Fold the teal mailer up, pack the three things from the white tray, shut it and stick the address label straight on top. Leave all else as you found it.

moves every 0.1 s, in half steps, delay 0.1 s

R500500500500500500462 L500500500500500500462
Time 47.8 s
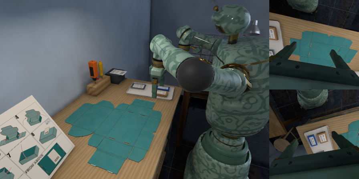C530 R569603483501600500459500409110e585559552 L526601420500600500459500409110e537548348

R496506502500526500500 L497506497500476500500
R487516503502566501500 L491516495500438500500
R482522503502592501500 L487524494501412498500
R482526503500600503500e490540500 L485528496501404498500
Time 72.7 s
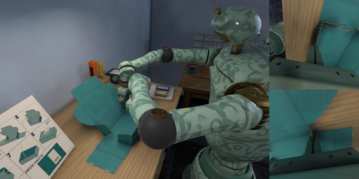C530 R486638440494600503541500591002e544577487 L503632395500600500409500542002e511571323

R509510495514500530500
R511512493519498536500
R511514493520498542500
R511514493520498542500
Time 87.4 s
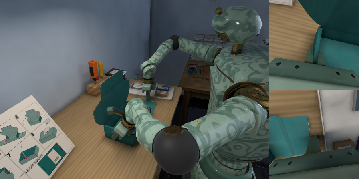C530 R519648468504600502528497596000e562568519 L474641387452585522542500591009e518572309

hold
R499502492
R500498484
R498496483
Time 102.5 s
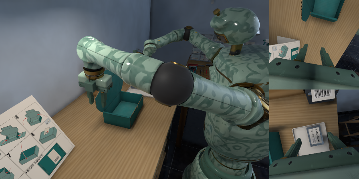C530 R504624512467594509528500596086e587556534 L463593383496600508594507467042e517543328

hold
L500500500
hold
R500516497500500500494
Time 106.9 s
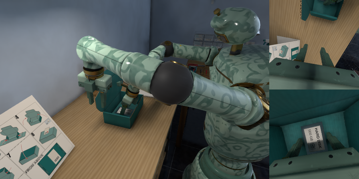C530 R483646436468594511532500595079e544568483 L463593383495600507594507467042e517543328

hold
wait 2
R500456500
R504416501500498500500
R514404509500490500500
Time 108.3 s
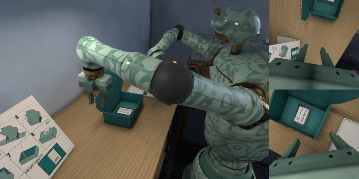C530 R510622458467594487462500593096e570553522 L463593383496600508594507467042e517543328

R613508582503414497500
R613510580503414497500
R605512573500420497500
R569510546500448497500e569518520
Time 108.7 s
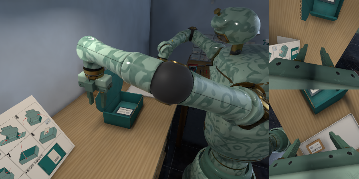C530 R533623476481594472416499553096e598559539 L463593383496600508594507467042e517543328

R526504516500478497500
hold
hold
hold
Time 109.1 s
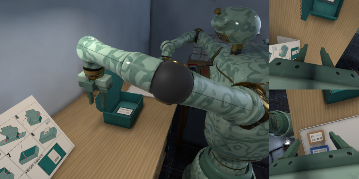C530 R542624481489594467405500532096e606562542 L462593382496600508594507467042e517543328

hold
R502500501
R503500503
hold
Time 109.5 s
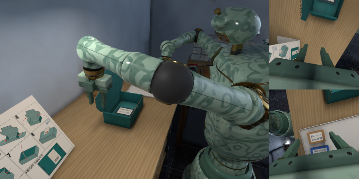C530 R542624482489594467405500532096e606562542 L463593383496600507594507467042e517543328

hold
hold
R500534500
R500568503500498500500
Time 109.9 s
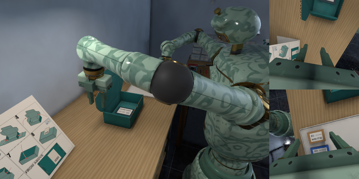C530 R542624482489594467405500532096e607562542 L463593383496600507594507467042e517543328

R501580506
R499572504502498501500
R502558501
R501544498
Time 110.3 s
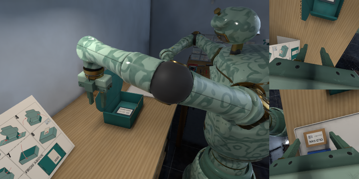C530 R542641482490594467405500531096e603568542 L463593383495600507594507467042e517543328

R500526500
R502512501
hold
hold
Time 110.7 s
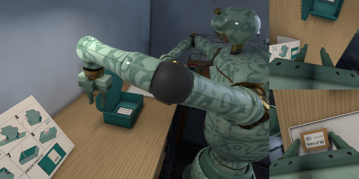C530 R542645482489594467405500531096e603570542 L463593383496600507594507467042e517543328

R501502498500500500477
hold
hold
hold
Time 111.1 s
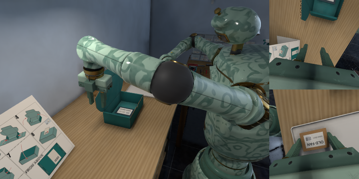C530 R542646482490594467405500531079e602570542 L463593383495600507594507467042e517543328

hold
R500500500500500500493
R500500500500500500504
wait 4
R500460500e510480500
R498420499500502500500e514464499
R489406488500510500500
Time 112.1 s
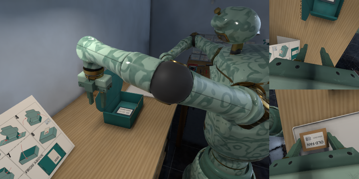C530 R542640483489594467405500531079e603568542 L462593383496600507594507467042e517543328

R473418476500522500500
R443436456500544500500
R419454439500564500500
R398472422499580502500
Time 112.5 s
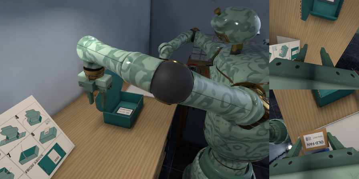C530 R531624474481594473419500558079e594558538 L463593383495600507594507467042e517543328

R388482413499588502500
R384492408497592503500e365466400
R384498405499592504500
R385502404499590504500
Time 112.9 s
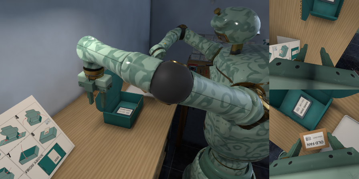C530 R510622458470594487463500593079e573553525 L463593383495600507594507467042e517543328

R390508407500584503500
R408520420500572503500
R428532436500558503500
R452546461499538504500
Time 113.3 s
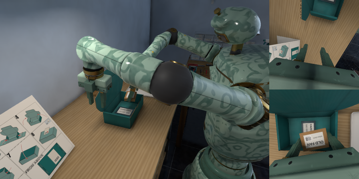C530 R489626440468594507519499598079e551553496 L462593382496600507594507467042e517543328

R472560480500520503500
R488568493499508502500
R497566500
R500546503
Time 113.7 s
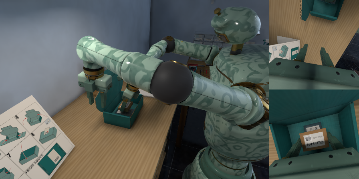C530 R484640436468594511532500595079e545564484 L463593383496600507594507467042e517543328

R502526501502500501510
hold
hold
R502500501
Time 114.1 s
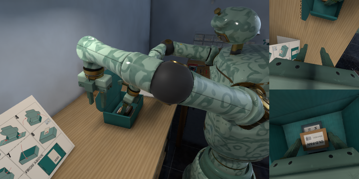C530 R484643436468594511533500595089e544566483 L463593383496600507594507467042e517543328

hold
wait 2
R503454500
R506414502500498500500
R519404518500486500500
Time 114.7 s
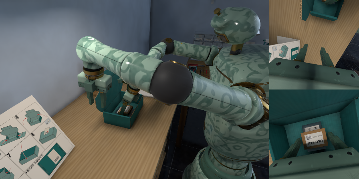C530 R484638436467594511532500595089e545564484 L462593383496600507594507467042e517543328

R541424539500472500519
R568452571500454500500
R589474596501438498500e584470641 L502498501
R605486612501428498500e607486650
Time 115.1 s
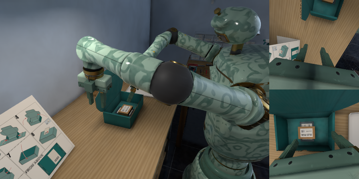C530 R494624447465594503508500600108e552553498 L462593382496600508594507467042e517543328

R611490614500424497500e628502643 Le500500500
R614496614500422497500
R612500615501420498500
R615502615501420498500
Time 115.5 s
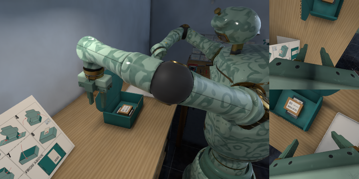C530 R517622471469594484454500589108e578553528 L463593383496600508594507467042e517543328

R618506615501418498500
R617510613501416498500
R610514606501420498500
R573510565500450497500
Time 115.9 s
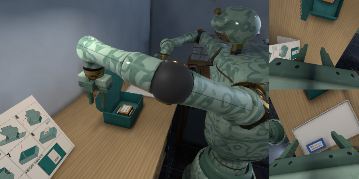C530 R543623497484594469409499542108e618566544 L463593383496600508594507467042e517543328

R529504524501480496500
hold
hold
R502546504
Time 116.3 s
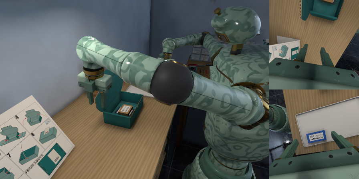C530 R546624500488594468406500534108e621568544 L462593382496600508594507467042e517543328

R501588506500498500500
R502596504
R500578503
R502552501502500501500
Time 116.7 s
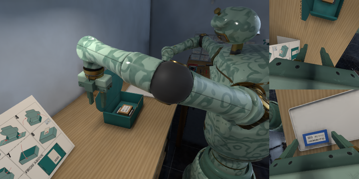C530 R546640501489594467405501533108e619571544 L462593383496600507594507467042e517543328

R503528500
R501510498
R500502500
hold
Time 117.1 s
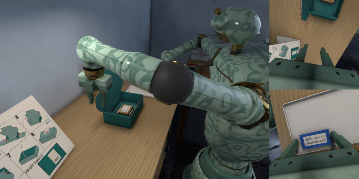C530 R546645501489594468405500532108e617572544 L463593383495600507594507467042e517543328

R502500501500500500477
hold
hold
R501498498
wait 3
